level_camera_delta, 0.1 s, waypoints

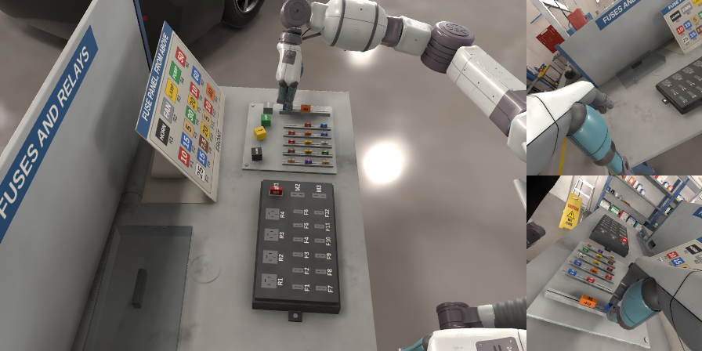R 88 863 985, -2 100 -9, -24 -9 -97, 0, tips 21 46 153, 24 70 154, 9 53 89. L 244 617 155, 0 100 0, 100 0 -4, 119, tips 22 14 152, 30 -130 154, 6 -130 154. Camera 905, 1 77 63, 100 -1 0

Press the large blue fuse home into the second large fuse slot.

R500461500500502500500t501514496i502487495m500500495 L500500499
